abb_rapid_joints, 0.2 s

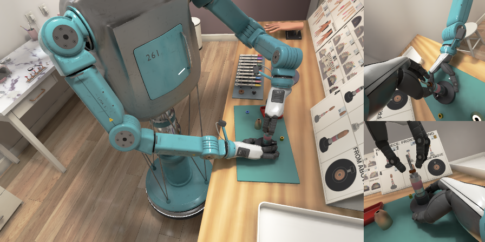R joints 25 4 -60 59 38 1 49, 439 126 21, 1 86 -51, 99 4 10, 67, tips 17 14 125, 22 91 128, 5 101 126. L joints 33 33 -38 100 60 -69 -28, 450 129 129, 1 0 -100, -42 91 0, 24, tips 16 -28 124, 24 -66 125, 6 -67 125. Torso joints 402. Base. Camera 663 -383 719, -56 42 -71, 70 70 -14
T_ROB_R: MoveAbsJ [24.8,3.8,-60.1,59.3,38.3,1.0,49.0], vmax, fine, tool0;
T_ROB_R: g_MoveTo 67.4;
T_ROB_R: Set_thumb [16.6,14.0,124.8];
T_ROB_R: Set_index [22.2,91.4,127.7];
T_ROB_R: Set_middle [5.3,101.4,125.6];
T_ROB_L: MoveAbsJ [32.7,32.6,-38.4,100.5,59.7,-69.2,-27.6], vmax, fine, tool0;
T_ROB_L: g_MoveTo 23.6;
T_ROB_L: Set_thumb [15.5,-27.6,123.9];
T_ROB_L: Set_index [24.2,-65.9,125.5];
T_ROB_L: Set_middle [6.4,-66.6,125.1];
Set_torso [402.2];
Set_base [0.0,0.0,0.0];

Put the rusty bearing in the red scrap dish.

T_ROB_R: MoveAbsJ [24.9,3.8,-60.0,59.3,38.6,0.2,49.3], vmax, fine, tool0;
T_ROB_R: g_MoveTo 52.5;
T_ROB_R: Set_thumb [19.9,43.5,118.0];
T_ROB_R: Set_index [18.0,82.0,127.8];
T_ROB_R: Set_middle [7.4,79.0,125.3];
T_ROB_L: MoveAbsJ [32.0,32.4,-38.7,99.3,59.4,-67.9,-28.6], vmax, fine, tool0;
T_ROB_L: g_MoveTo 23.9;
T_ROB_L: Set_thumb [15.5,-27.8,123.9];
T_ROB_L: Set_index [24.2,-65.8,125.5];
T_ROB_L: Set_middle [6.4,-66.6,125.0];
